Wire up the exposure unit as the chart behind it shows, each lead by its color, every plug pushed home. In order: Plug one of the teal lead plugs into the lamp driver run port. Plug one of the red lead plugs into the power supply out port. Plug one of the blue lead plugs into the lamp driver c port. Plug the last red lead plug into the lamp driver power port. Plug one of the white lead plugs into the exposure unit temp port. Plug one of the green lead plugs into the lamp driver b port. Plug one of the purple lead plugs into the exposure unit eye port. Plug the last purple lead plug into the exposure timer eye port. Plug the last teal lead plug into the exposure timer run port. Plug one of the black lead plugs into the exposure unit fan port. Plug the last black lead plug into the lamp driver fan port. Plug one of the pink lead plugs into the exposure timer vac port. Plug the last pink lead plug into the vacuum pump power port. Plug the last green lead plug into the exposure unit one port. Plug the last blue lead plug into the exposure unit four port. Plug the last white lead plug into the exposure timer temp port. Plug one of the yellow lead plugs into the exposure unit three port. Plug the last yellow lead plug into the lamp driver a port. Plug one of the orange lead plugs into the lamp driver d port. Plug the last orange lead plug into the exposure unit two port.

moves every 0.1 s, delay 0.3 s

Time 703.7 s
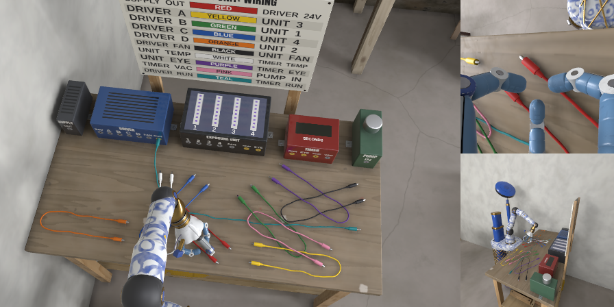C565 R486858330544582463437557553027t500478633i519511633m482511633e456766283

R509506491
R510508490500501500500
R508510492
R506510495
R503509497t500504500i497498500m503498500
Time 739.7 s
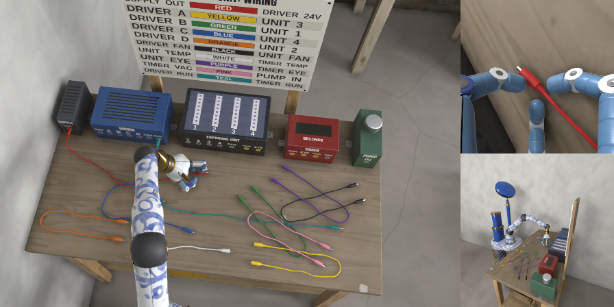C565 R478863396556582513420557482028t500477633i519510632m481510632e454785313

hold
R500501500m499503502
R499496500i500502501
R497490500
R492487498i499499500m501500500
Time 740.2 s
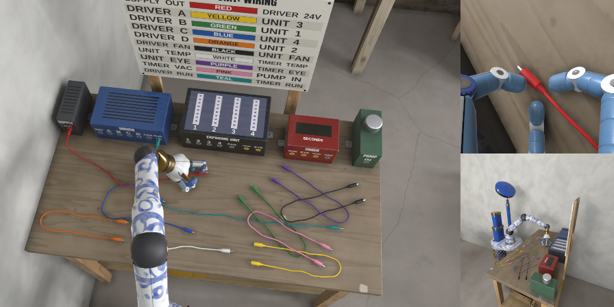C565 R478863396556582513420557482029t500479633i520511632m480511632e454785313

R487487497m502498499
R486491497m502497499
R488495497
R493498498
hold
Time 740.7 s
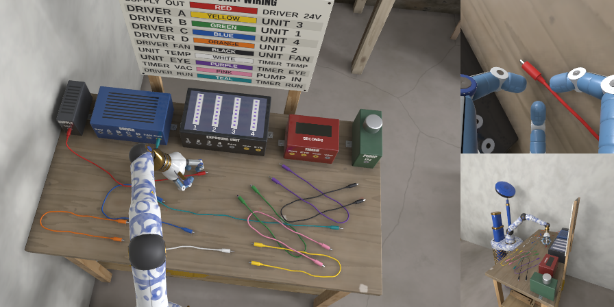C565 R473858395556582513420557482029t500479633i519512633m480513633e452784311

hold
R499495495499504505500
R497489489498509511500t500502499i497498498m504498498
R496486485498515517500t500501500i499499500m501500500
R494485482498521520500t500502499i497498498m503498498
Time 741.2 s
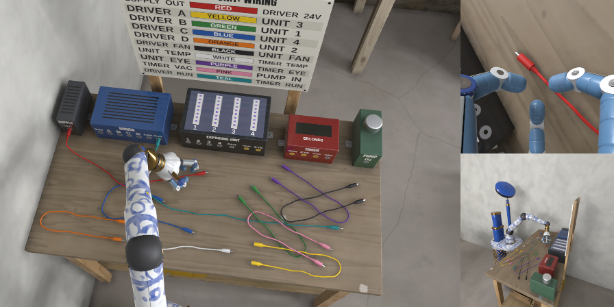C565 R471857394555582512419557482028t500479633i519511633m481511633e452783310

R493485476500525520500t500500501i500500501m499500501
R491487471502528518500
R489491467503531515500t500499500m499501501
R488496465503532513500
R488496465504531512500
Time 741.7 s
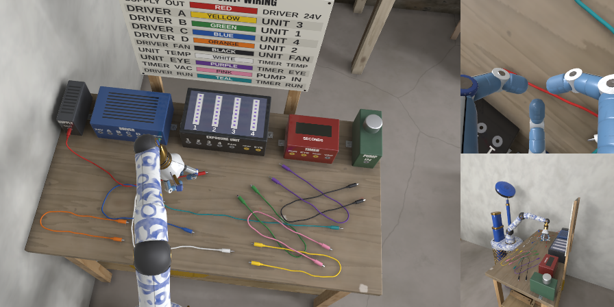C565 R467850383527596497405527515024t500480633i517510632m483509632e459778304

R490497468505529510500
R493507477504522508500
R496517487503513505500
R498513495501506503500
R500504498
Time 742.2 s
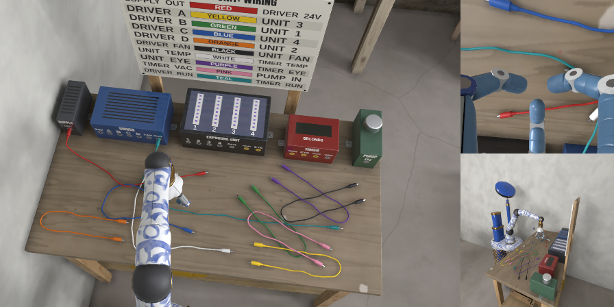C565 R460848366504600498424504565025t500479632i518510633m482510633e459768287

hold
hold
R499509500
R500518501
R500521501
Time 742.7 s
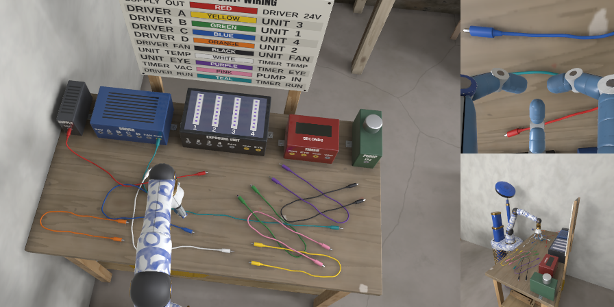C565 R459853364500600500430500571025t500479632i518510633m482510633e460767286

R500520500
R500516500
R500512500t500503500i497498500m503498500
R500507499t500505500i495497500m505497500
R500503500
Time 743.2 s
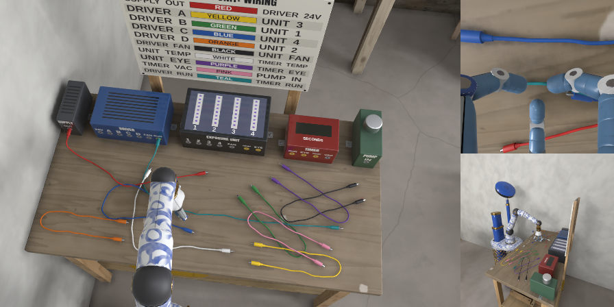C565 R459863364500600500430500571025t500479632i518510633m482510633e460769290

R500501500t500504501i495497500m505497500
R500501500t500504501i495497500m505497500
Rt500504500i495497500m505497500
Rt500505500i495497500m505497500
Rt500505499i495497499m505497499
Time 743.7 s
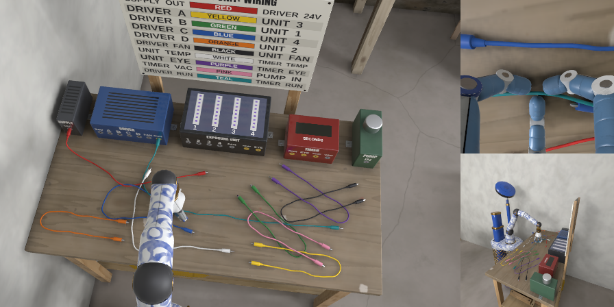C565 R459865364500600500430500571013t500485633i512507633m488507633e460769291

Rt500505499i495497499m505497499
Rt500506499i494497499m506497499
Rt500502499i497499498m503499498
R500498500t500504497i494497496m506497496
R500496500t500507495i491495493m509495493
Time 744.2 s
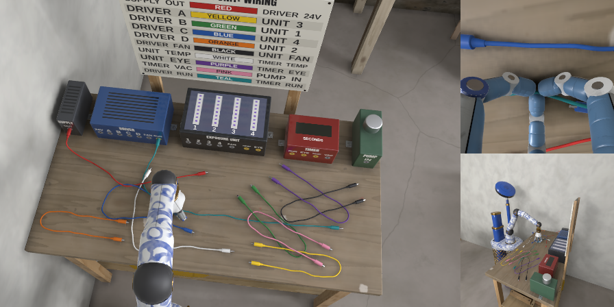C565 R459865364500600500430500571004t500489634i509505634m492504634e460769291

R500494500t500508494i489494492m510494492
R500493500t500508495
R500494500i490494493
R500496500
hold
